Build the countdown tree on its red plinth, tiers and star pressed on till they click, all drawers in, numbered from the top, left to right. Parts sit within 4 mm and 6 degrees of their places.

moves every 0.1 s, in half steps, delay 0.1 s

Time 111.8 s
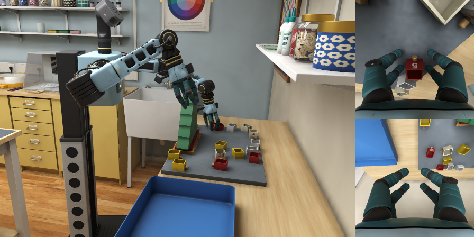C517 R512556488541591490525500597022t518481631i519520631m481519631r481481631e428542466 L551622619521598505474500597048t519532631i519468631m481468631r481532631e483548664

Lm500512500r500488500
hold
Lm500509500r500491500
Lm500514498r500487499
Lr500486499
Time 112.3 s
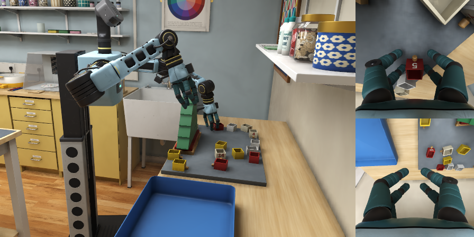C517 R512556488541591490525500597022t518481631i519520631m481519631r481481631e428542466 L551622619521598505474500597048t519532631i519468631m481474633r481526632e483548664

Lr500486498
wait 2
L499492502
L499480502
L494460501
L487442501501502498500
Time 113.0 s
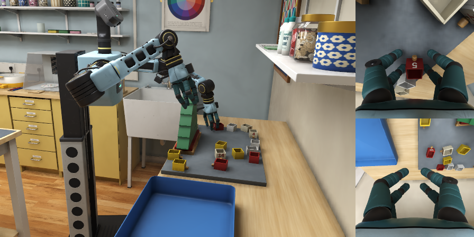C517 R512556488541591490525500597022t518481631i519520631m481519631r481481631e428542466 L551621619521598505474500597048t519532631i519468631m481474633r481525633e483547664

L464428500499506497500e495456533
L441424499501510496500e486444550
L406428497502516494500
L379434494503520492500
